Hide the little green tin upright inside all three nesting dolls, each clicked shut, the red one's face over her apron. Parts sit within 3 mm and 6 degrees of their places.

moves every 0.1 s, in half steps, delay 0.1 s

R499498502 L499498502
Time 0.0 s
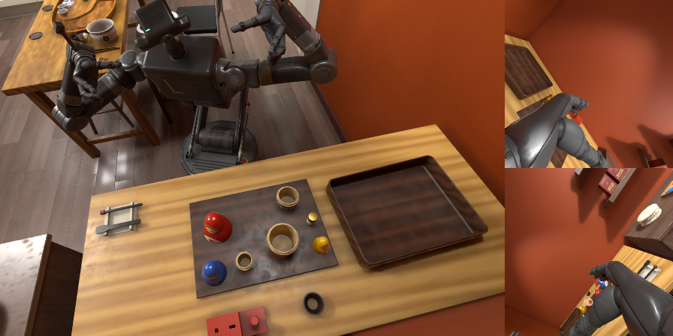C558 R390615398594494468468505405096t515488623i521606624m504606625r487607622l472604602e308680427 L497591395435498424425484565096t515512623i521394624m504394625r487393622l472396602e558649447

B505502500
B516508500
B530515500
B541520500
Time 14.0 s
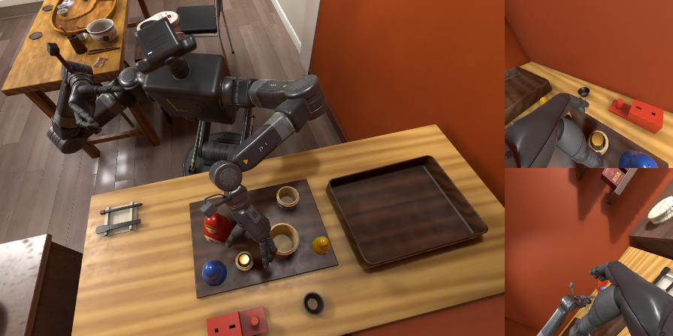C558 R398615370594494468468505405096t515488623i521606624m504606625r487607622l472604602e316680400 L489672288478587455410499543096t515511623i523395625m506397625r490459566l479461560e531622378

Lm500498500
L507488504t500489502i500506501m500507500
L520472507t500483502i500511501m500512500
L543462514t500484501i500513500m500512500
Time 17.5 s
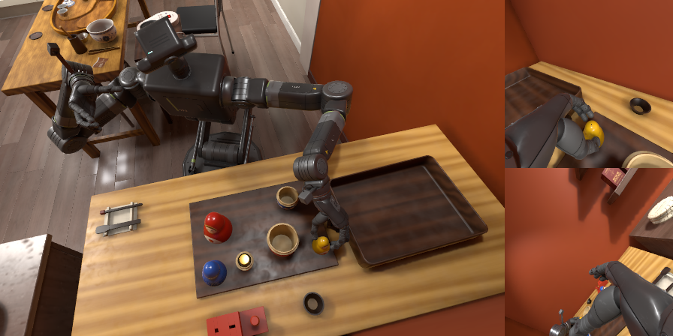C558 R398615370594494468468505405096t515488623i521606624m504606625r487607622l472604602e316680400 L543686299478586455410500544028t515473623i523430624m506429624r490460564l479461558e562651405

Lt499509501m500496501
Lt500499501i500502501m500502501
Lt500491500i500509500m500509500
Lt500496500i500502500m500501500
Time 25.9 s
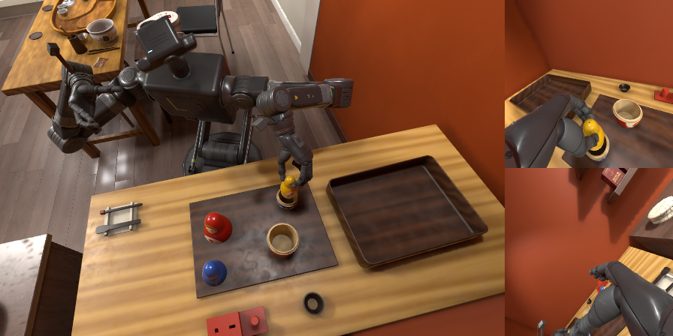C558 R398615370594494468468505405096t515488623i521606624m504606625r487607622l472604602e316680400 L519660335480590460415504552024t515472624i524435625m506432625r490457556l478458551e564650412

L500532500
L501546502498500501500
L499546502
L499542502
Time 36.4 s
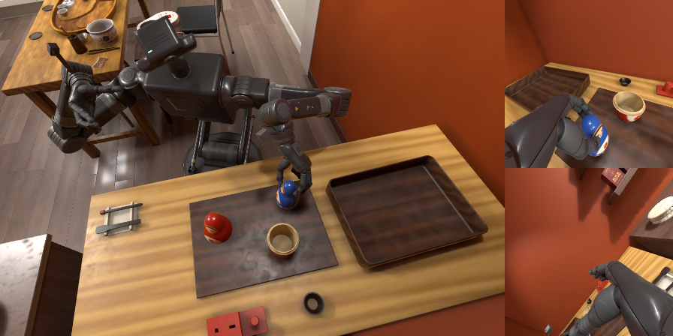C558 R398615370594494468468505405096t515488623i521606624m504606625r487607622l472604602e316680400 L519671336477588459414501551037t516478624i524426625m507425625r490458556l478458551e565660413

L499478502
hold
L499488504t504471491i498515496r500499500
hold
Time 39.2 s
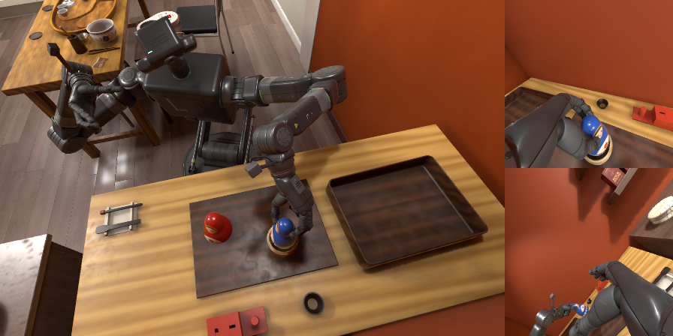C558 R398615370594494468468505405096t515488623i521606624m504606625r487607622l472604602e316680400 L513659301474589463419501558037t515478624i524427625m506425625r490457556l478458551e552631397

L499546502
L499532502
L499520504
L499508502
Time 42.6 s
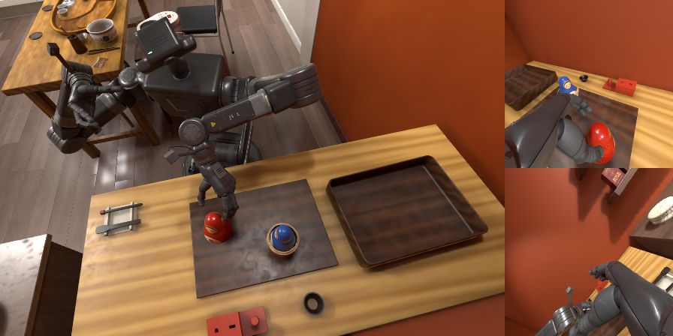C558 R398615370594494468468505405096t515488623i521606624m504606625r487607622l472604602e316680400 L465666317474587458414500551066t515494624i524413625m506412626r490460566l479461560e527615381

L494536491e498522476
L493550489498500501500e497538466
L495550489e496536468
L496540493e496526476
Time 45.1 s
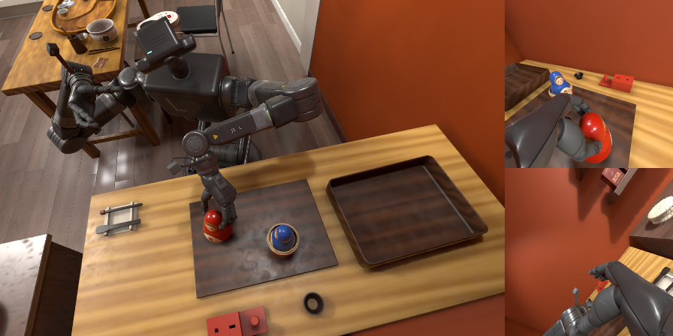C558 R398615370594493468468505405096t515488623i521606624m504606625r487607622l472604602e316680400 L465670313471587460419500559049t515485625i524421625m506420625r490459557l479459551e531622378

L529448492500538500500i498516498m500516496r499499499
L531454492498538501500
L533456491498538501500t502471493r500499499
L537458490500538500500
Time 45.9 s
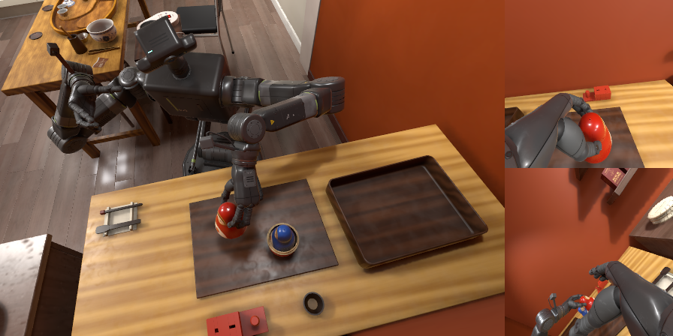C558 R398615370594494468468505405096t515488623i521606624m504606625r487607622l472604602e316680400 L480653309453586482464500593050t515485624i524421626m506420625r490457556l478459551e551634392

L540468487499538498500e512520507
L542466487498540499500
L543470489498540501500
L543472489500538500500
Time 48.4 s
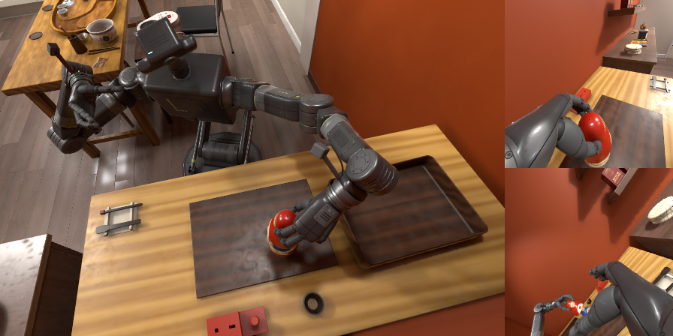C558 R398615370594494468468505405096t515488623i521606624m504606625r487607622l472604602e316680400 L514649300457586526552500585050t515485624i524421626m506420625r490457556l478459551e542638378

L499548502
L499542502
L499536502
L499526502
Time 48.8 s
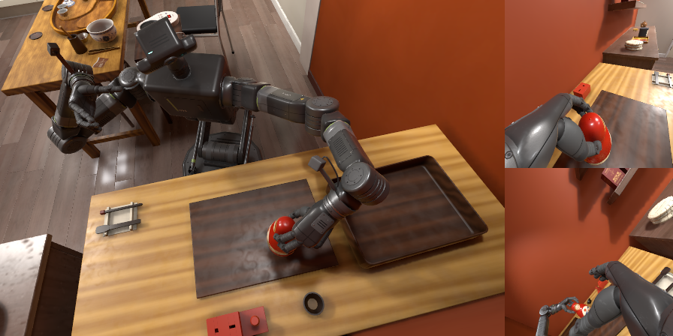C558 R398615370594494468468505405096t515488623i521606624m504606625r487607622l472604602e316680400 L514659300457586526552500585050t515485624i524421626m506420625r490457556l478459551e546643380

L499518502
L499512502
L499510502
L499512502
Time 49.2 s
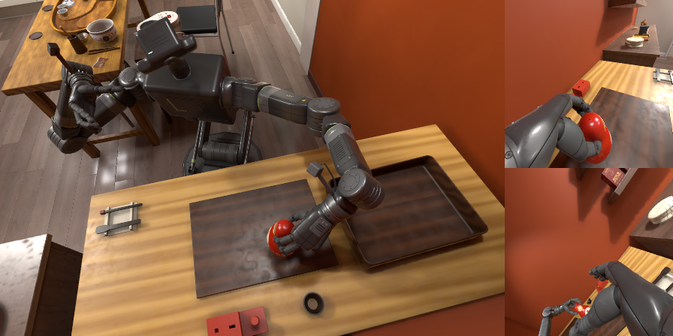C558 R398615370594494468468505405096t515488623i521606624m504606625r487607622l472604602e316680400 L514663300457586526552500585050t515485624i524421626m506420625r490457556l478459551e547645381

L499514502500500500500t501469492i498516497
L501510502t501468492i498517497m500516496
L501500502t501466491i498518496m500517496
L499492502t501465491
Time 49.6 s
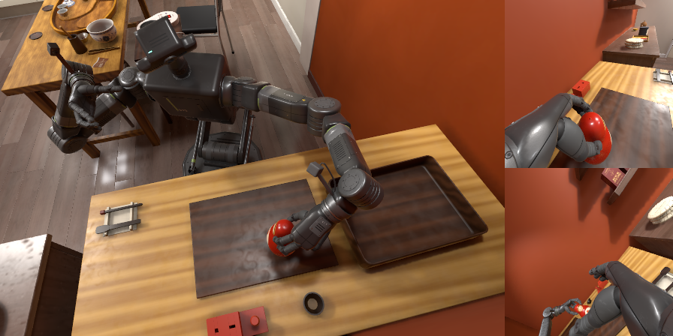C558 R398615370594494468468505405096t515488623i521606624m504606625r487607622l472604602e316680400 L514663300456586525552501585050t516485624i524421626m506420625r490457556l478459551e547645381

L499486502
L499484502t501466491
Lt502467492i498516497
L499490504t503469492m500516496
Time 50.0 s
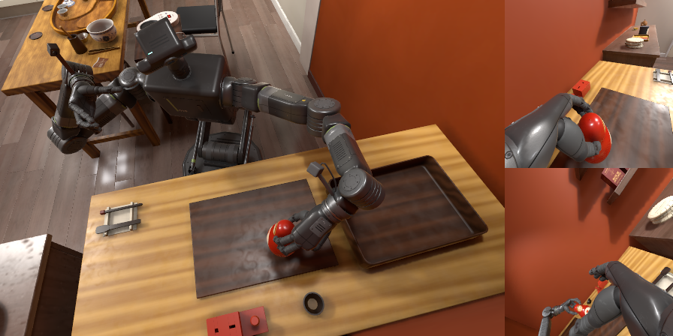C558 R398615370594494468468505405096t515488623i521606624m504606625r487607622l472604602e316680400 L514662300457586526552500585049t513485624i524422625m506420625r490457556l478459551e546644381

hold
L499496502t504470493i498515497m500515496
hold
hold
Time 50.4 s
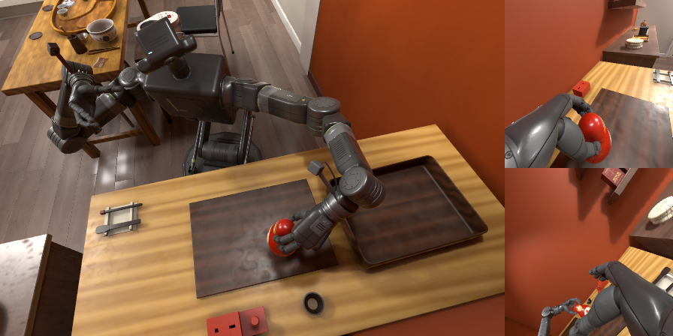C558 R398615370594494468468505405096t515488623i521606624m504606625r487607622l472604602e316680400 L514662300456586526552500585049t513485624i525422625m506420625r490457556l478459551e546644381

Lt504471493
hold
L496500501499500498500m500515497
L494502502501500496500t503470493i497515498
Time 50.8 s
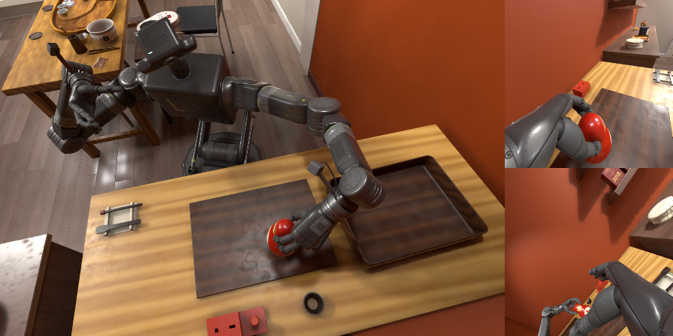C558 R398615370594494468468505405096t515488623i521606624m504606625r487607622l472604602e316680400 L514662300457586526552500585050t514486624i525422625m506420625r490457556l478459551e546644381

L494502502
L497500503t503476495i498512498m500512497
Lt501491499i500505499m500505499
Lt500501500i501500500m501500500
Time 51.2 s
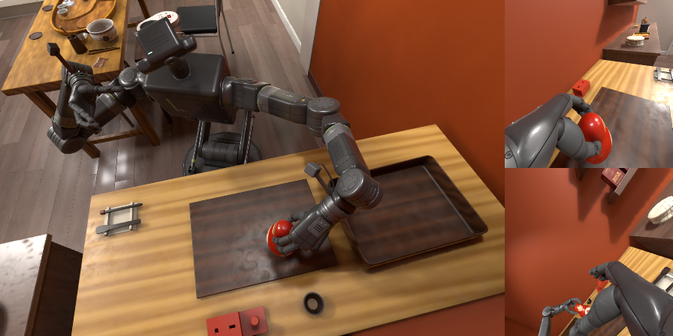C558 R398615370594494468468505405096t515488623i521606624m504606625r487607622l472604602e316680400 L513663300458587526552499585050t515486624i524421625m506420626r490457556l478459551e546644381

Lt500501500i500499500m500499500
Lt500501500i500498500m500498500
Lt500501500i500497500m500497500
Lt500505500i500495500m500495500r500500501l500500501
Lt500508500i500493500m500493500r500500503l500500503
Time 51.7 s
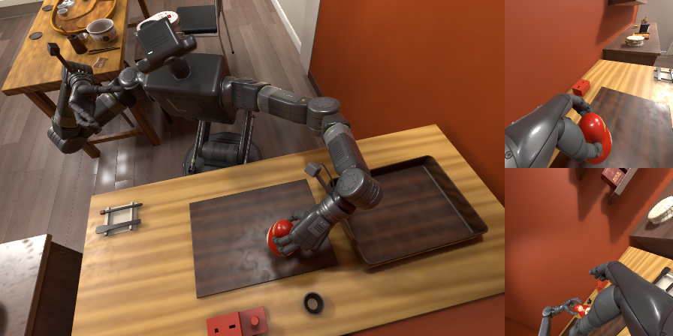C558 R398615370594494468468505405096t515488623i521606624m504606625r487607622l472604602e316680400 L513663300458587526552499585056t514489624i525418625m506417626r490457556l478459551e546644381

Lt501507500i499496500m500496500r500501504l500501503
Lt501502500i499498500m500499500r500502507l501502505
Lt501499500r500501504
Lt500498500r500499503l500500502
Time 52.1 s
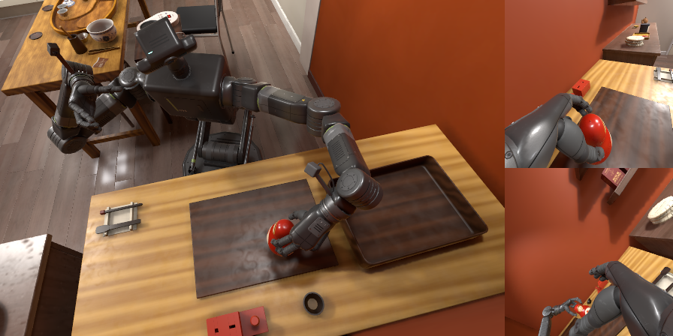C558 R398615370594494468468505405096t515488623i521606624m504606625r487607622l472604602e316680400 L513663300458587526552499585068t515496624i524413625m506412626r490459562l478460555e546644381

Lt500498500m500501499r500500502l500500502
Lr500501503
hold
Ll501500501
L499494502t500502500i500498500m500497500
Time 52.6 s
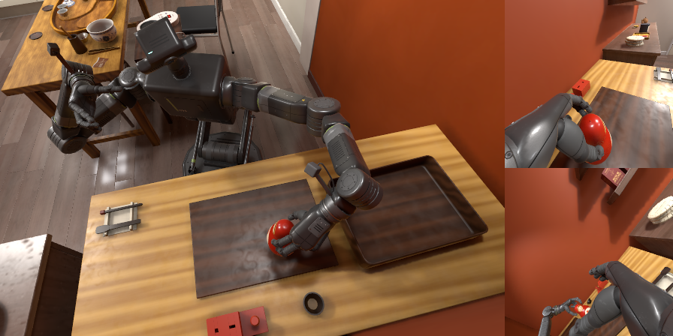C558 R398615370594494468468505405096t515488623i521606624m504606625r487607622l472604602e316680400 L513663300458587526552499585065t515493624i524413625m506414625r490460566l478460558e546644381

L497478503t500507500i500493500m500492500l500500501
L497458505i500493500
L495436514
L494420524
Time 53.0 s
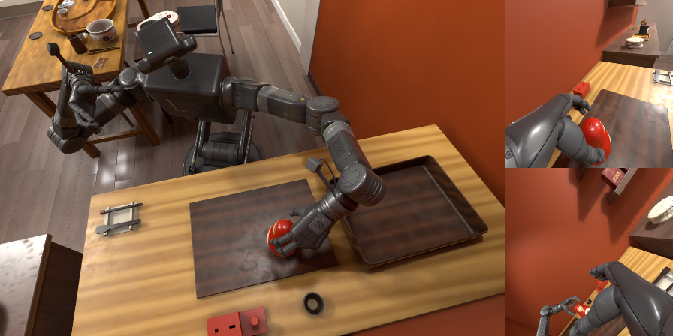C558 R398615370594494468468505405096t515488623i521606624m504606625r487607622l472604602e316680400 L513655301458587526552499585078t515500625i524406625m506406625r490460566l478460559e545641380

L491414537e495476505
L488418549
L487432561
L486444566
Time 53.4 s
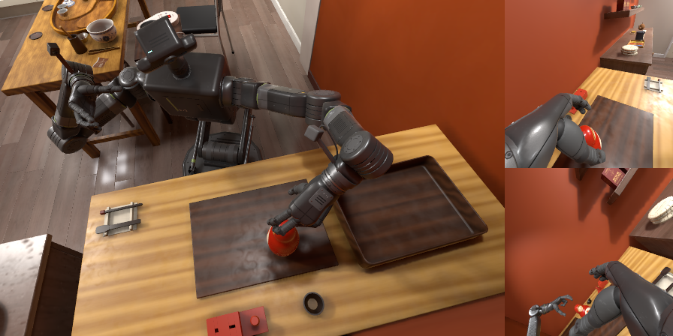C558 R398615370594494468468505405096t515488623i521606624m504606625r487607622l472604602e316680400 L511639310458587526552499586079t515500624i524406625m506406625r490460566l478460559e546636384

L487458559
L489472544
L494486524
hold
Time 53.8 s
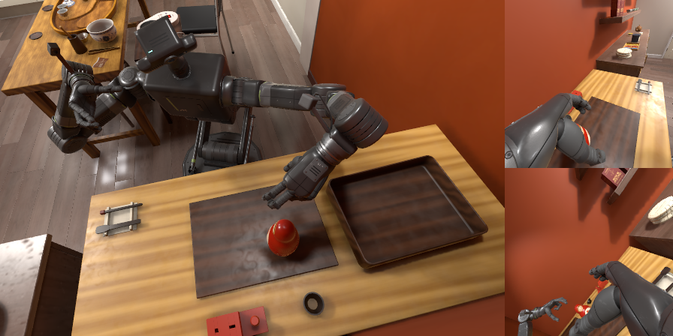C558 R398615370594494468468505405096t515488623i521606624m504606625r487607622l472604602e316680400 L509633319458587526552499586079t515500624i524406625m506406625r490460566l478460559e550636390

hold
L497496503
hold
hold
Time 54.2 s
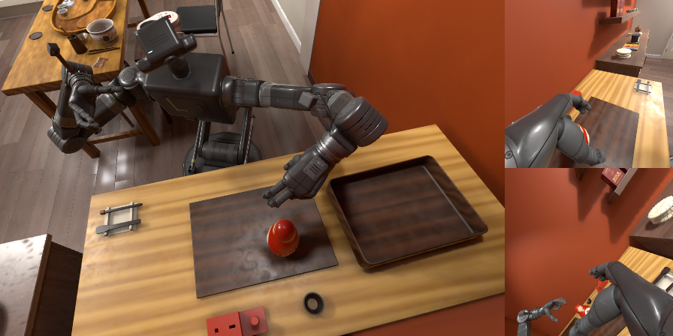C558 R398615370594494468468505405096t515488623i521606624m504606625r487607622l472604602e316680400 L509633319458587526552499586079t515500624i524406625m506406625r490460566l478460559e550636389

hold
hold
hold
hold
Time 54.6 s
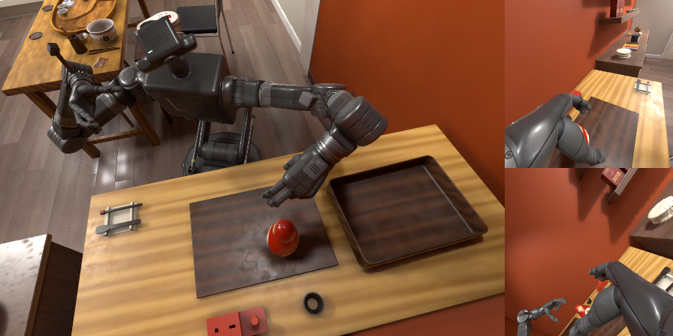C558 R398615370594494468468505405096t515488623i521606624m504606625r487607622l472604602e316680400 L509633319458587526552499585079t515500624i524406625m506406625r490460566l478460559e550636389

hold
hold
hold
hold
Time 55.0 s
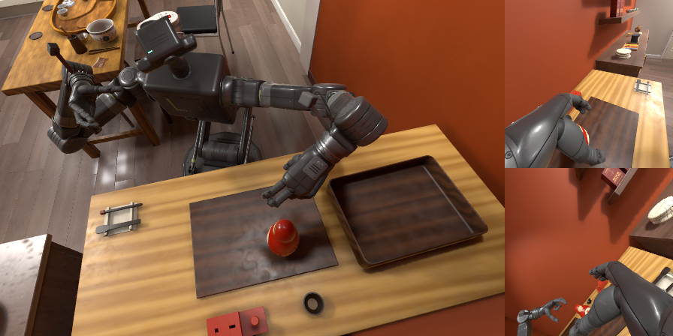C558 R398615370594494468468505405096t515488623i521606624m504606625r487607622l472604602e316680400 L509633319458587526552499585079t515500624i524406625m506406625r490460566l478460559e550636389

done
